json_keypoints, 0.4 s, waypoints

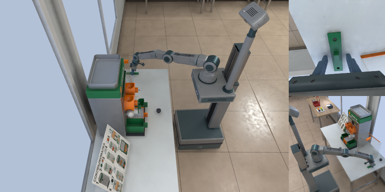R 735 -355 20, 26 -2 -97, 7 100 0, 50. Base. Camera 661 1308 1547, -2 -65 -76, -100 4 -1
{"arm": {"points": [704.6, -353.1, 135.8, 732.7, -390.1, 19.8, 737.8, -320.3, 19.9]}, "base": [0.0, 0.0, 0.000]}

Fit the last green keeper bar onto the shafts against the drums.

{"arm": {"points": [704.5, -353.4, 136.9, 734.5, -365.6, 20.9, 736.0, -345.5, 20.9]}}
